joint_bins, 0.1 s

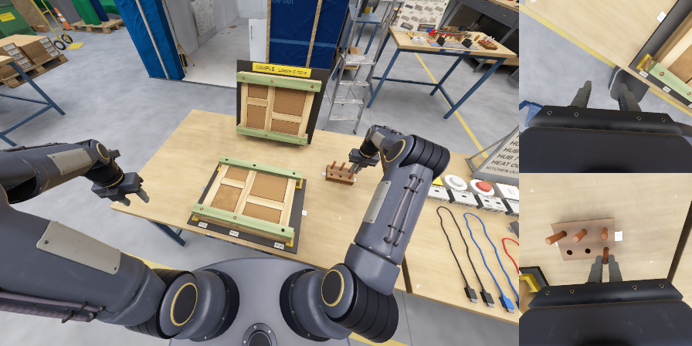R joints 21 56 -10 54 -11 62 -7, 579 -461 93, 0 0 -100, -26 -97 0, 11. L joints -6 8 -40 108 -14 55 -14, 341 421 232, 0 0 -100, 20 -98 0, 51. Torso joints 587. Base. Head 0 53. Camera 48 0 773, 61 0 -80, 0 -100 0

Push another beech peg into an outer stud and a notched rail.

127 125 128 129 128 131 128 14 128 128 128 128 128 128 128 119 128 128 128 128 128 128
